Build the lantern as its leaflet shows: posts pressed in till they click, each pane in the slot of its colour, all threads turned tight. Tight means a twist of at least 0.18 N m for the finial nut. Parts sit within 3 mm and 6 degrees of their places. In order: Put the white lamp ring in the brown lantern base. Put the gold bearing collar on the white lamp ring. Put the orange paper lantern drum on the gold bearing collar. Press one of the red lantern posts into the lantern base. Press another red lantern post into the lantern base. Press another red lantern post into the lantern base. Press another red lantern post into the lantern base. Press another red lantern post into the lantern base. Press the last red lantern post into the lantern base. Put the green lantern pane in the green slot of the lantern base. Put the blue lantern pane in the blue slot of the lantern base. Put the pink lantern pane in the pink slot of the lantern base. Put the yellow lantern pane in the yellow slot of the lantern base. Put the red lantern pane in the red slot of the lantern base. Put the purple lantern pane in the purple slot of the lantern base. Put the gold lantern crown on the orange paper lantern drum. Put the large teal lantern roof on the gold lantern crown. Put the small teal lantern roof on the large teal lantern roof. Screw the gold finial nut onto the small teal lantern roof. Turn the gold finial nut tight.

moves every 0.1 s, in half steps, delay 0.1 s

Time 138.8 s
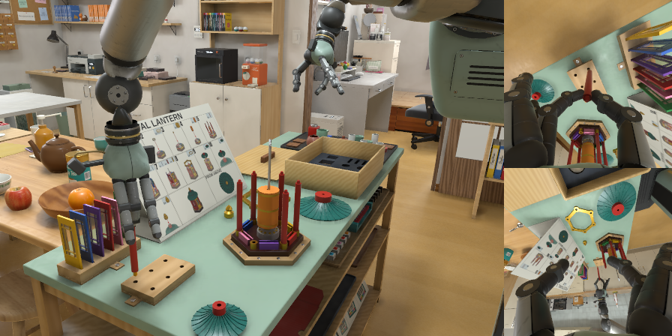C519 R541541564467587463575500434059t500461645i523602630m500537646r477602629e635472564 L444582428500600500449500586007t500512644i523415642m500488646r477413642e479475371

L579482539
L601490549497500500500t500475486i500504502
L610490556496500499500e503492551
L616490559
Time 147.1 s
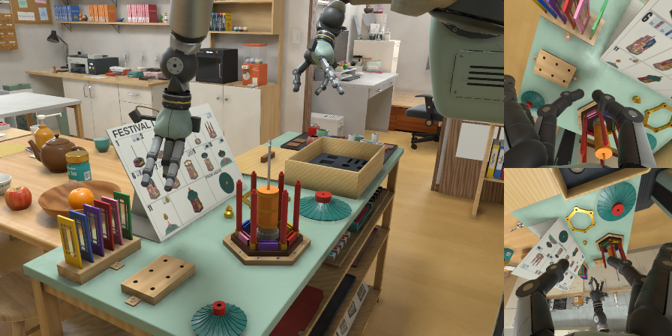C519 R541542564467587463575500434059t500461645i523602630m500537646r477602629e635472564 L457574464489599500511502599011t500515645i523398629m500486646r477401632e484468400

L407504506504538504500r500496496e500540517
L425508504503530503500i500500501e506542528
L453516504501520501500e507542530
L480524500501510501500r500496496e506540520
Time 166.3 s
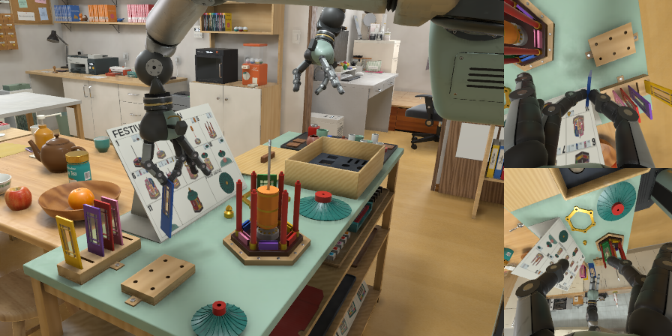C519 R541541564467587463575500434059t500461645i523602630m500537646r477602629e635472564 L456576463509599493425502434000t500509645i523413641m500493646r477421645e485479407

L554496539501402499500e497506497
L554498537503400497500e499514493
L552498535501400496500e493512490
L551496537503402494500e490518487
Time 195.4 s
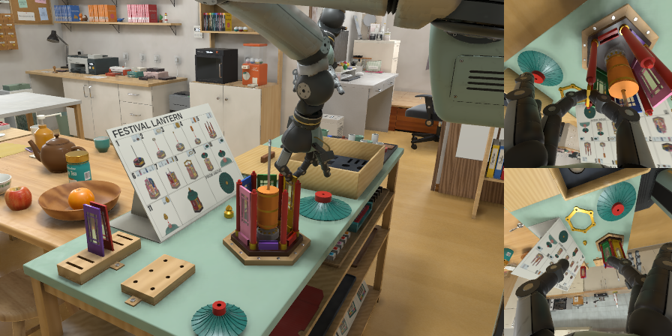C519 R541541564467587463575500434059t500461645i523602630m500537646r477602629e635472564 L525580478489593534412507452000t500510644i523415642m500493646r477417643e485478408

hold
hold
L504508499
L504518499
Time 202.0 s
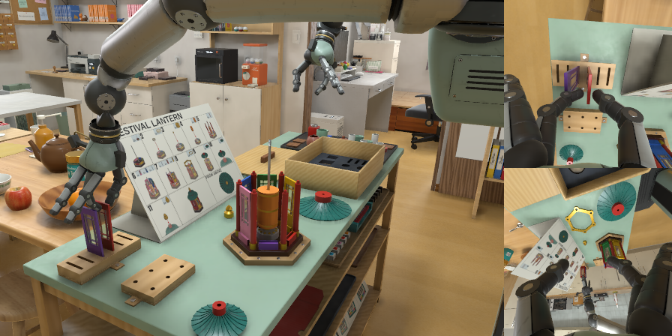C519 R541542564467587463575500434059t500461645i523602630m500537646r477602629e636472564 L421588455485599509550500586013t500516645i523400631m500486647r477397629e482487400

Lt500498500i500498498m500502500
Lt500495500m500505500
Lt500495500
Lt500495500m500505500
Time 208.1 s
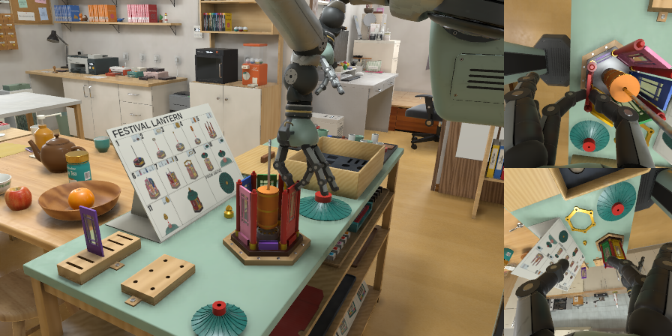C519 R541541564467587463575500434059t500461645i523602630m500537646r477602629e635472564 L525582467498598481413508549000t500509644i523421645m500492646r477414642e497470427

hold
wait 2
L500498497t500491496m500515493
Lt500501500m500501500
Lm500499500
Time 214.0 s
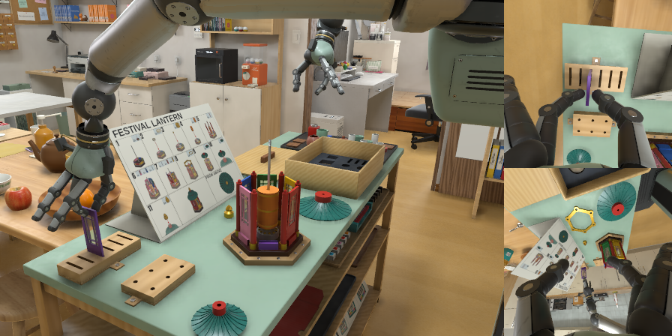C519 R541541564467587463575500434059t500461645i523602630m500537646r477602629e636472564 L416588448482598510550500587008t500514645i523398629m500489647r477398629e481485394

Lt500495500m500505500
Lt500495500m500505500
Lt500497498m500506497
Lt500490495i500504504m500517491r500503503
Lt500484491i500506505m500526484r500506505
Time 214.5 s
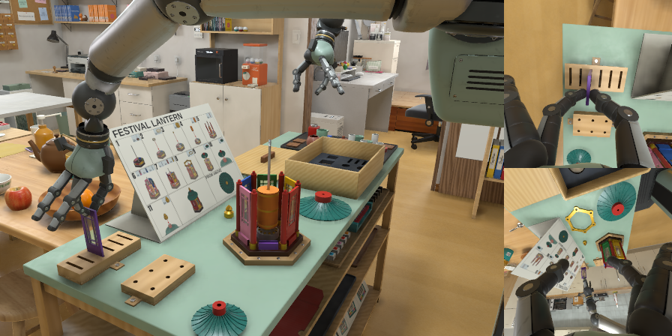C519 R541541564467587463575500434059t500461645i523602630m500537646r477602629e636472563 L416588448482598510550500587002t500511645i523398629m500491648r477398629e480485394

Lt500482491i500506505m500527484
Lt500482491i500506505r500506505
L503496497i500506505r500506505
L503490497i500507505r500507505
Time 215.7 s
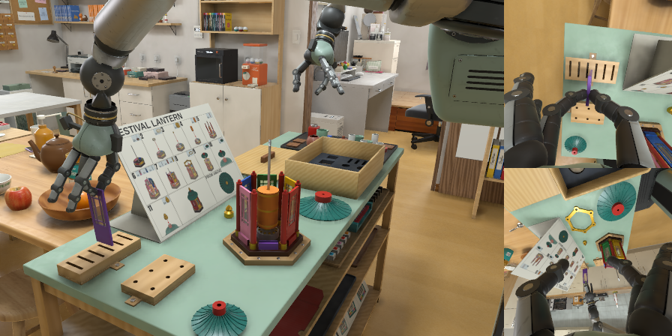C519 R541542564467587463575500434059t500461645i523602630m500537646r477602629e636472563 L423576448481598510546500589000t500509644i523415642m500493646r477419644e480475386

L615500493499482499500
L620498493499482499500i500505502
L626498493497480500500
L629500493497480500500
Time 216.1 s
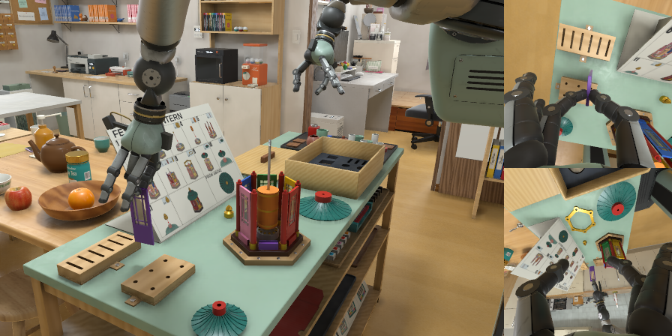C519 R541541564467587463575500434059t500461645i523602630m500537646r477602629e635472564 L447576447480598506535501594000t500509644i523419644m500493646r477423645e479472378

L626498493497480500500i500502501
L624498491497480500500e504494535
L627498491497480500500
L624496491497480500500e513484564
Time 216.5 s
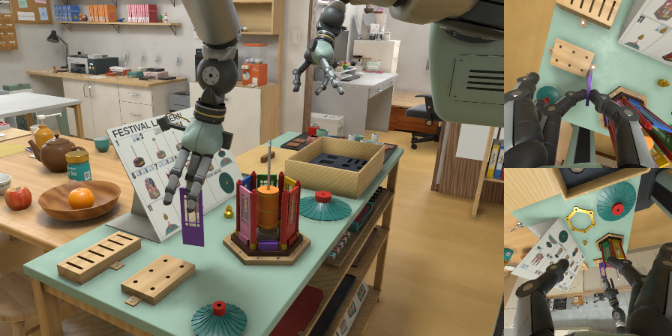C519 R541541564467587463575500434059t500461645i523602630m500537646r477602629e635472564 L475576446479598501520503598000t500509644i523422645m500493646r477423645e480471381

L620498490497480500500e517476571
L612498490499482499500e524472575
L596498494499484499500e527474572
L576500500499486499500e524488564
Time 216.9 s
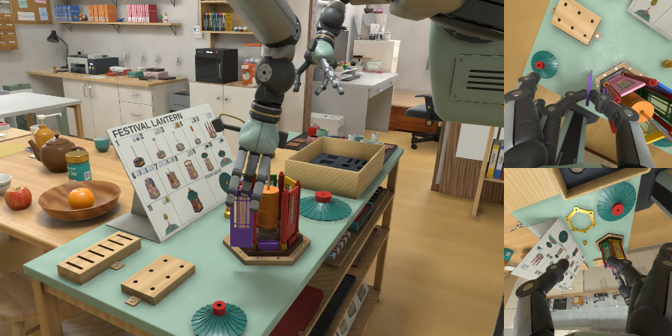C519 R541542564467587463575500434059t500461645i523602630m500537646r477602629e635472564 L501576445478598496506505600000t500509644i523422645m500493646r477423645e483466395

L550504510
L527506515501496499500
L511506514
L503502508
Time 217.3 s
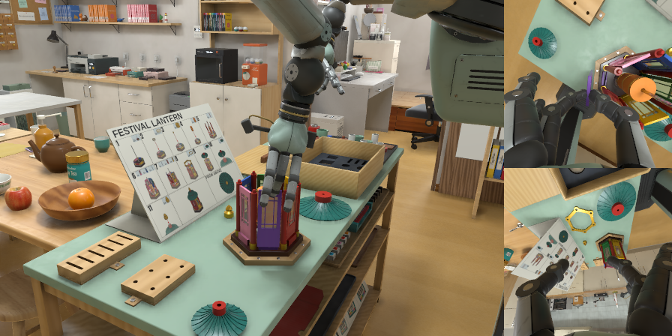C519 R541541564467587463575500434059t500461645i523602630m500537646r477602629e635472564 L513576447479598495499505600000t500509644i523422645m500493646r477423645e487466406

L503500503500500500500
hold
hold
L500498497
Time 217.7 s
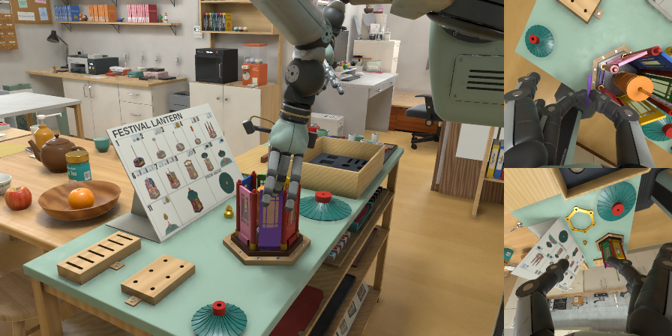C519 R541541564467587463575500434059t500461645i523602630m500537646r477602629e635472564 L513577448479598494498505600000t500509644i523422645m500493646r477423645e487466408

hold
hold
L500498497
L500498497
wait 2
L500500508
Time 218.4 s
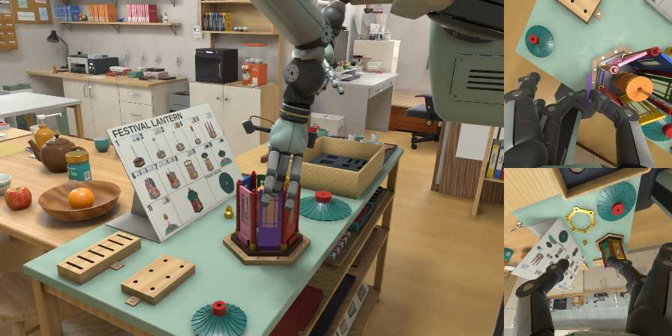C519 R541541564467587463575500434059t500461645i523602630m500537646r477602629e635472564 L513577448479598495498505600000t500509644i523422645m500493646r477423645e487466408

L501500521497500500500
L503498534496500501500e523486540
L503500542496500501500e533476549
L503502534e524488538
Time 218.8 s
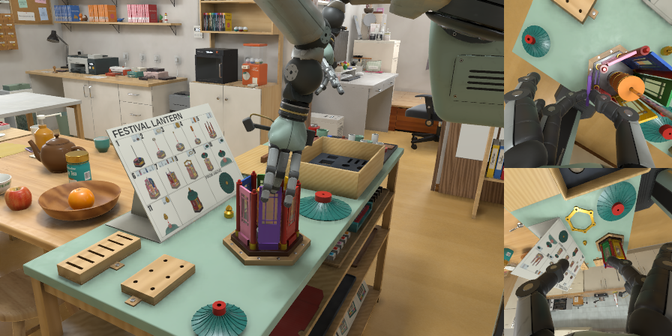C519 R541542564467587463575500434059t500461645i523602630m500537646r477602629e635472564 L513577454479597493498507600000t500509644i523422645m500493646r477423645e490465412

L503504517e511502520
L500502503
hold
hold
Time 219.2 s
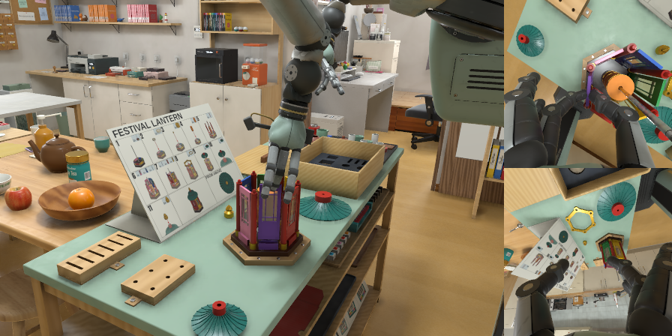C519 R541542564467587463575500434059t500461645i523602630m500537646r477602629e635472564 L513578458479597492498508600000t500509644i523422645m500493646r477423645e493464418

L501498499
hold
L501502499
L501504496
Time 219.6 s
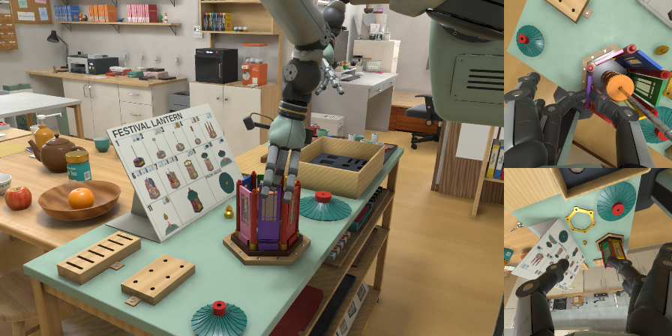C519 R541541564467587463575500434059t500461645i523602630m500537646r477602629e635472564 L513578458479597492498508600000t500509644i523422645m500493646r477423645e493464418

L501508496
L501512496
L501510496
hold
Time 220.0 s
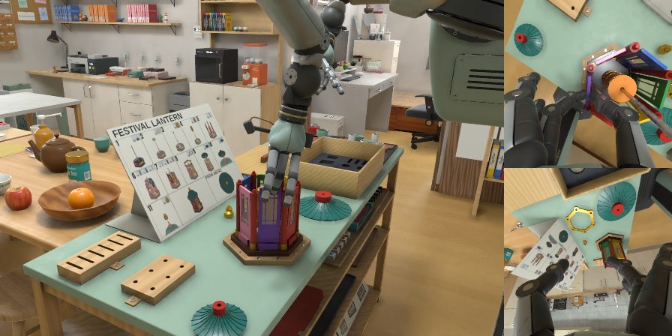C519 R541541564467587463575500434059t500461645i523602630m500537646r477602629e635472564 L513580458479597492498508600000t500509644i523422645m500493646r477423645e493465418

L501498499
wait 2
L500498497
L500504494
L500514492
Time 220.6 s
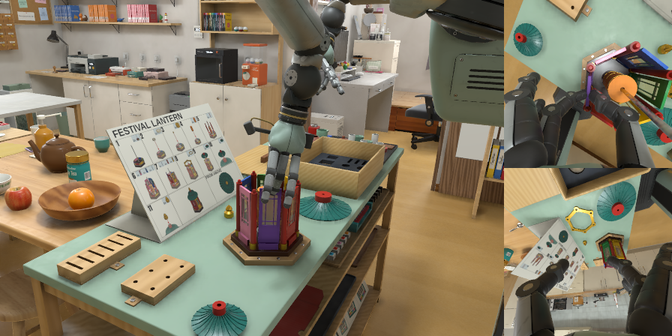C519 R541541564467587463575500434059t500461645i523602630m500537646r477602629e635472564 L513580458479597492498508600000t500509644i523422645m500493646r477423645e493466418

L501516493
L501508496
hold
hold
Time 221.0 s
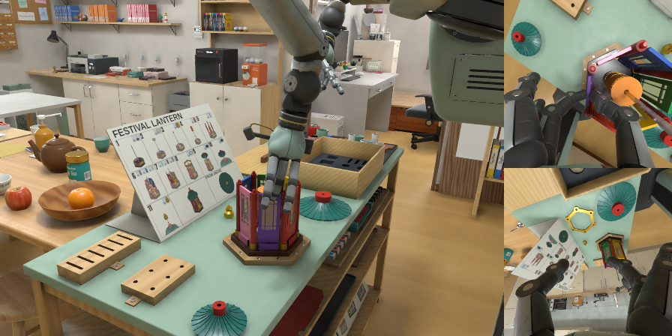C519 R541541564467587463575500434059t500461645i523602630m500537646r477602629e635472564 L513583458479597492498508600000t500509644i523422645m500493646r477423645e492468419

Lt500487494m500521489
Lt500495498m500507497
Lt500501500m500499500
hold
Lt500501500
Lt500501499m500500499
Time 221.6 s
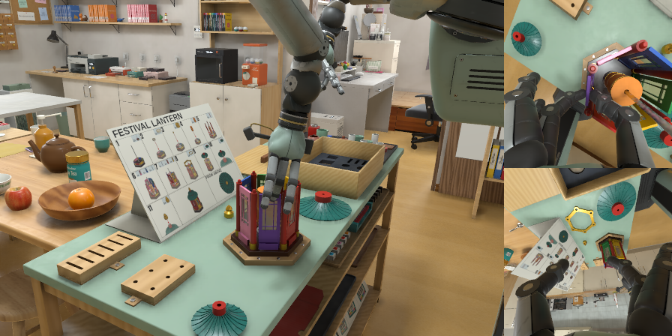C519 R541541564467587463575500434059t500461645i523602630m500537646r477602629e635472564 L513583458479597492498508600003t500511645i523422645m500490647r477423645e492468418

Lt500503499m500498499
Lt500508500i500492496m500493500r500492496
Lt500508500i500485491m500492500r500486492
Lt500505501i500484490m500494501r500486492
Li500484490r500487492
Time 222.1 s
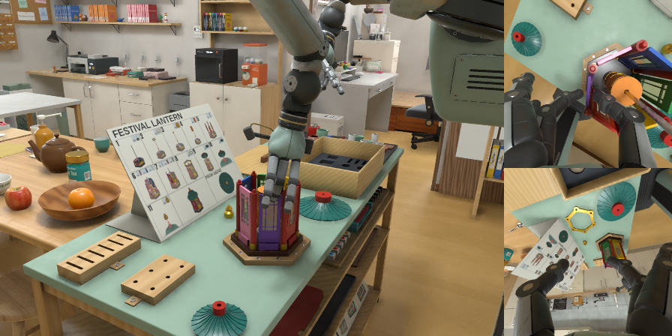C519 R541541564467587463575500434059t500461645i523602630m500537646r477602629e635472564 L513583458479597492498508600016t500518644i523413640m500484646r477414641e492468418

Li500488492r500490493
Li500492494r500492494
Lr500493495
hold
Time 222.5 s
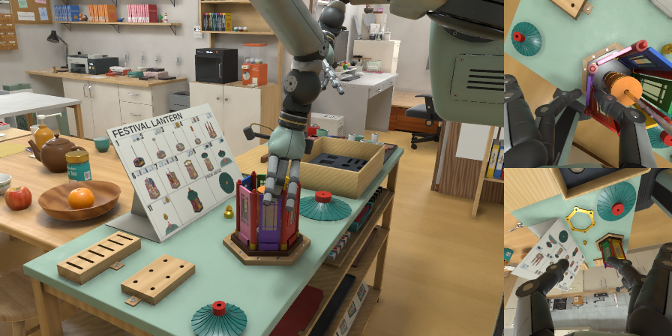C519 R541541564467587463575500434059t500461645i523602630m500537646r477602629e635472564 L513583458479597492498508600019t500519645i523399631m500483647r477402633e492468419

Li500497497r500497498
Rt500499500m500501500 Lr500499499
Rt500490501m500510501
Rt500468499i500500499m500532499
Rt500449489i500501498m500552489r500500499
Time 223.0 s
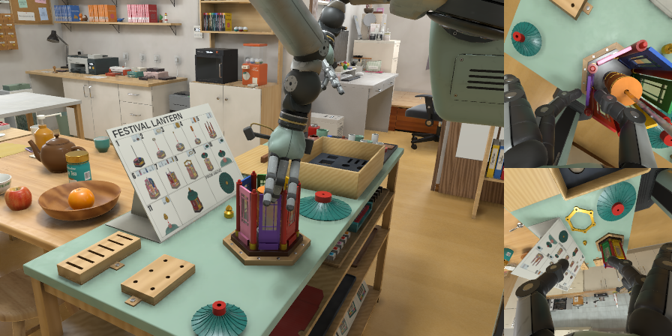C519 R541541564467587463575500434062t500460645i523602630m500539647r477602629e635472564 L513583458479597492498508600018t500519645i523400631m500483647r477398630e492468419

Rt500449482i500501498m500548485 Lr500498498
Rt500462481i500502497m500533485
Rt500478486m500519488
Rt500489492m500510493
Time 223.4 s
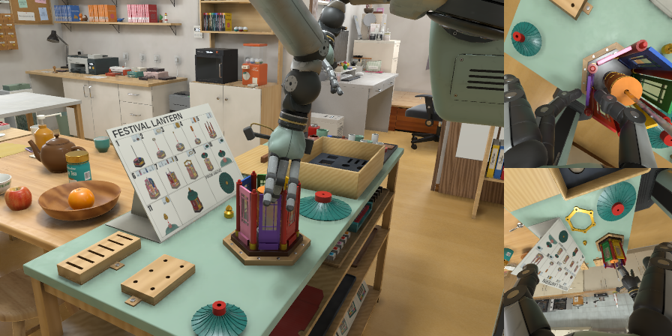C519 R541541564467587463575500434126t500409634i523599632m500592635r477602629e635472564 L513583458479597492498508600018t500519645i523400631m500483647r477399631e492468419

Rt500494495
Rt500494495
Rt500496496
Rt500501500i500502497m500498501r500498501
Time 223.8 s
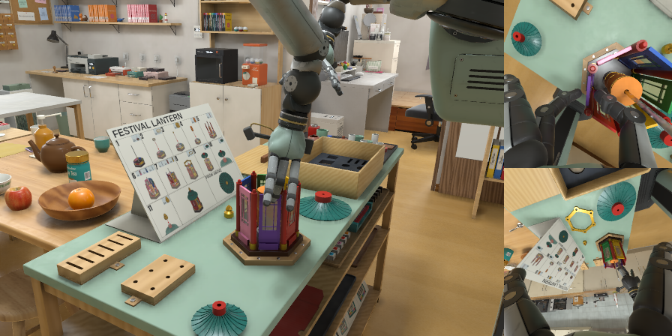C519 R541541564467587463575500434126t500401628i523598633m500601629r477602629e635472564 L513583458479597492498508600018t500519645i523400631m500483647r477399631e492468419

R500500494t500506505i500498500m500494504r500494504 L501496496
R496506493500504500500t500509508i500494502m500490506r500491506 L501492496
R490518487500510500500t500511510i500492503m500489507r500489507 L500482497
R483534483500514500500t500511509i500494501m500488508r500488508 L500470497
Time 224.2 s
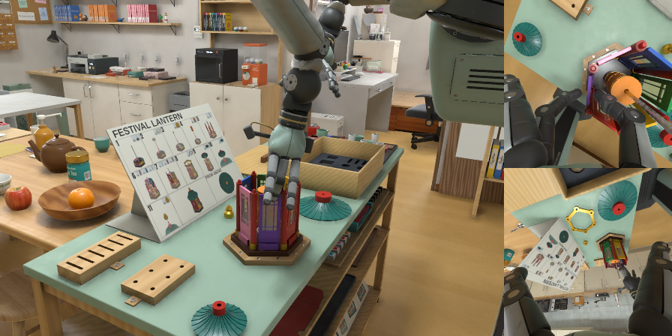C519 R540543564466587464573500432126t500404631i523593637m500594634r477595633e635472564 L513582457479597492498508600018t500519645i523400631m500483647r477399631e492467418

R472554475500522500500t500512508i500497500m500489507r500490506 L501458496
R460572466501532499500t500506504i500496502m500494504r500493504e489528506 L500452486500502500500
R450588459507538493500t500505504i500495504m500496503r500495504e467526510 L497460460499504499500
R445598453511542486500t500503502i500496503r500497502e428514510 L490474434500506497500
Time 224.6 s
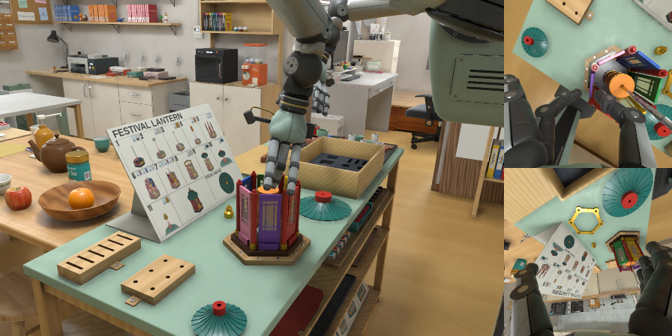C519 R533557558462588471559499419126t500414639i523587638m500583641r477584640e634476564 L513573456479597492499508600018t500519645i523400631m500483647r477399631e492461415

R439600451514544472500i500496503 L472488415503504489500
R435602452517544458500i500497502 L453494403506500483500e453492360
R432600455518542450500e296528475 L440496393507498479500e460498328
R436596456514540452500e308568452 L435494390507498476500e478508315
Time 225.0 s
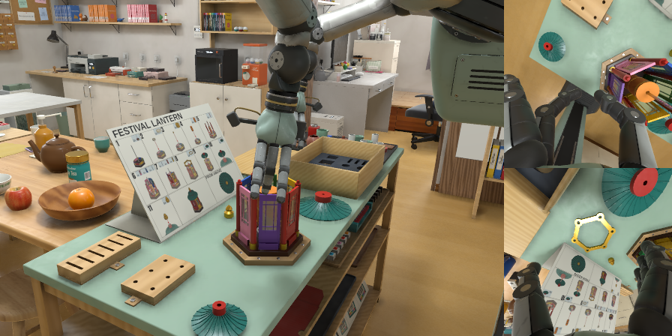C519 R519579549478597491530498405126t500417640i523582642m500582642r477581642e608477565 L506570437487599495502505600018t500519645i523400631m500483647r477399631e485458393

R449590458507538465500e350576444 L437492390506498480500e497520316
R460580466504532482500 L442490394504498487500e512536335
R476564479503522492500 L450492403500498494500e521534366
R490550490501512499500 L454492415e525524401
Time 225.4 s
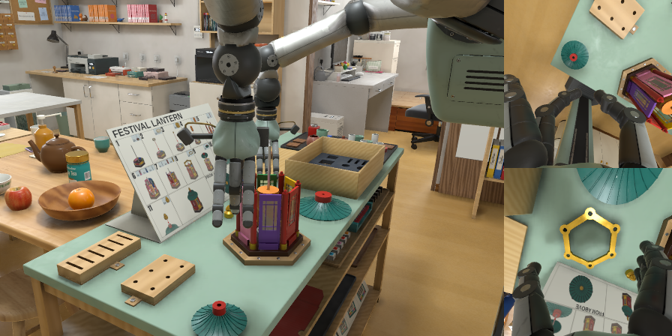C519 R509599540500600498504498400126t500417640i523582642m500582642r477581642e576491554 L492569414500600500501500600018t500519645i523400631m500483647r477399631e484462353

R499530499 L463494435499498501500e524510431
R500514500 L474496458
R501506501 L484498476
L493498487
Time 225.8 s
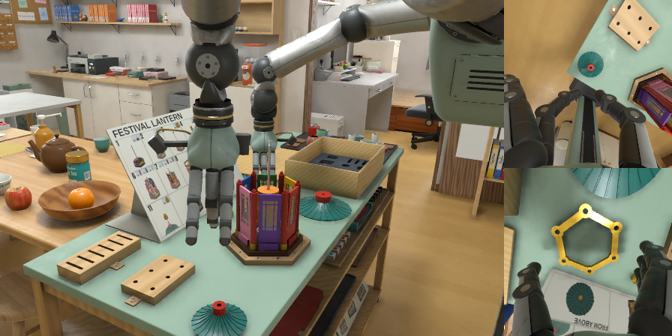C519 R508605539500600498500498400126t500417640i523582642m500582642r477581642e572496551 L485568401500600500500500600018t500519645i523400631m500483647r477399631e490465335

hold
hold
hold
hold
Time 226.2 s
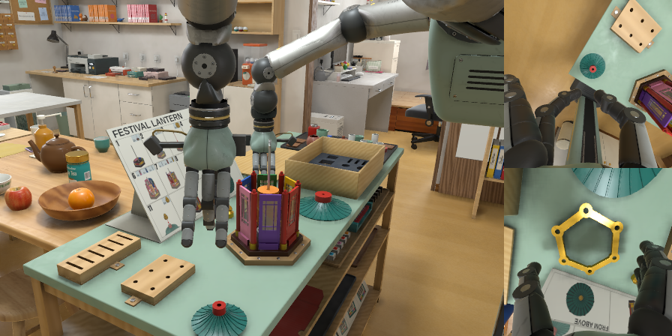C519 R508605540500600499500499400126t500417640i523582642m500582642r477581642e572496551 L484568400500600500500500600018t500519645i523400631m500483647r477399631e491466334

R503498500
R504498501 L504498501
R506498503
hold
hold
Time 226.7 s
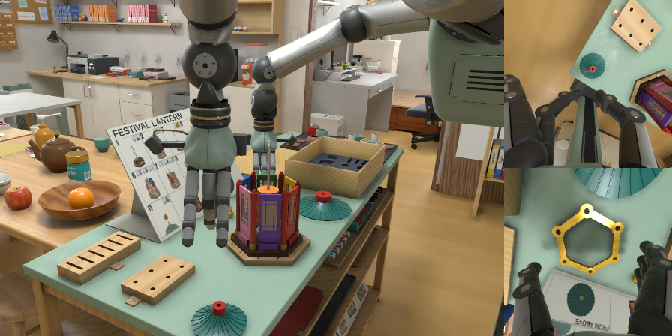C519 R508605540500600499500499400126t500417640i523582642m500582642r477581642e572496551 L485568400500600500500500600018t500519645i523400631m500483647r477399631e491466334

hold
R503516494 Lt500503500m500498500
R503534492500502500500 Lt500506500m500494500
R504550493 Lt500509500m500491500
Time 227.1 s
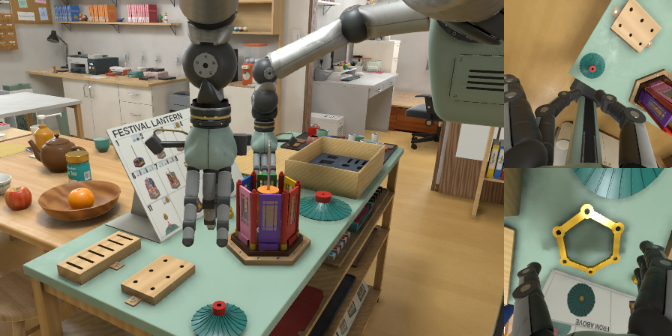C519 R508606540500600499500499400126t500417640i523582642m500582642r477581642e572497551 L485568400500600500500500600019t500519645i523400631m500482647r477399631e491466334

R506556494
R504546496
R504530499
R503516500
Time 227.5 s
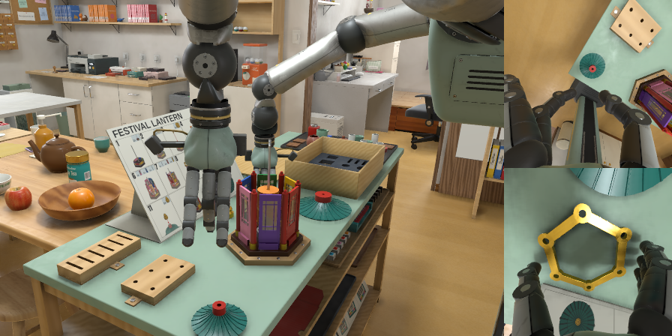C519 R508617539500600498499498400126t500417640i523582642m500582642r477581642e570504548 L484568400500600500500500600035t500527645i523400631m500474647r477399631e491466334

hold
R501498499500500500500
Ri500498501m500497501
Rt500503502i500494503m500494503r500496502
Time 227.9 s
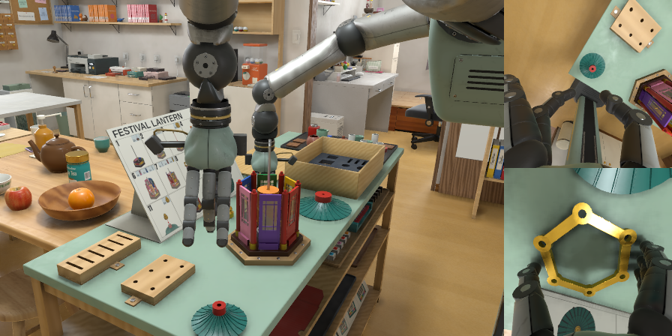C519 R508620539500600498499498400126t500417640i523582642m500582642r477581642e570505547 L485568400500600500500500600037t500528645i523399631m500474647r477399631e491466334

hold
Rt500504503i500495503
Rt500504502i500496502m500496502r500497502
Rt500504503i500496502
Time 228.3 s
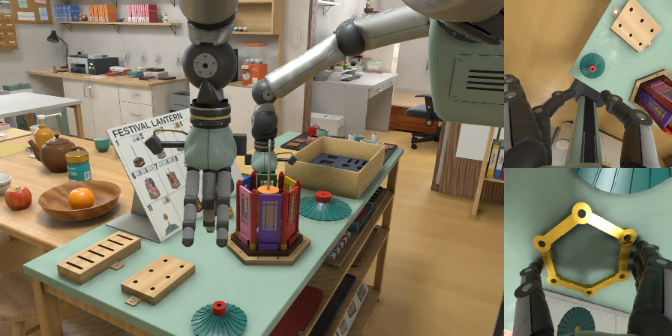C519 R508620539500600498499498400126t500419642i523577645m500577645r477579644e570505547 L485568400500600500500500600037t500528645i523399631m500474647r477399631e491466334

Rt500505502i500496501m500497501r500498502
Rt500505502i500496501m500495501r500497502
Rt500506501i500495500m500494500r500496501
Rt500501500i500498500m500495500r500494501
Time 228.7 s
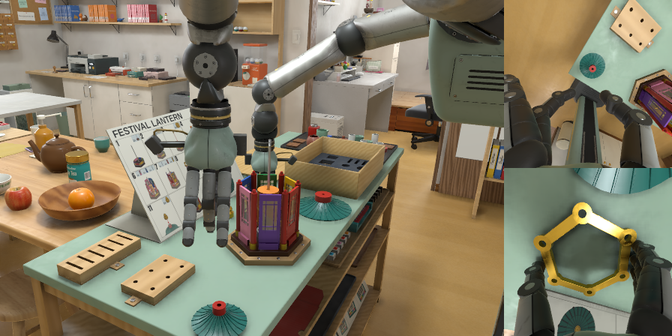C519 R508620539500600499499499400126t500423644i523572647m500573646r477576645e570505547 L485568400500600500500500600037t500528645i523399631m500474647r477399631e491466334

Rt500499500i500501500m500501500
hold
Rt500509503i500496501m500496501r500499501
Rt500515505i500492502m500491502r500497502
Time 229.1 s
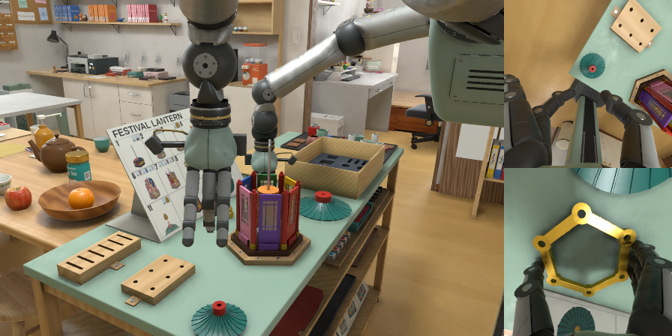C519 R508620539500600499499499400126t500422644i523572647m500572646r477571646e570505547 L485568400500600500500500600037t500528645i523399631m500474647r477399631e491466334

R503496500t500518505i500490502m500489502r500492502
R503490500r500491503
R501484499
R501484499
R503486500
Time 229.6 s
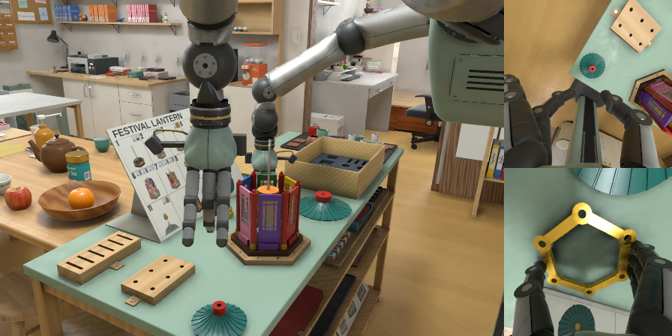C519 R508618538500600498499498400126t500425644i523570646m500569646r477570647e570504548 L485568400500600500500500600037t500528645i523399631m500474647r477399631e491466334

R503476500
R501462496
R500446486
R499430473
